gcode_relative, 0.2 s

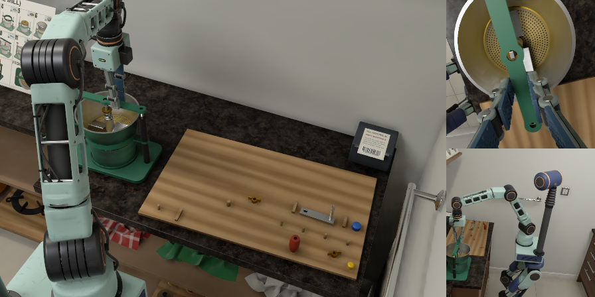R 521 198 1058, -3 -1 -100, 100 4 -3, 21. Base. Camera -432 -477 2013, 66 25 -71, 38 -92 2

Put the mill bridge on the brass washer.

G91 G1 X0.0 Y0.2 Z-4.9 A0.0 B0.0 C0.0 S0.4
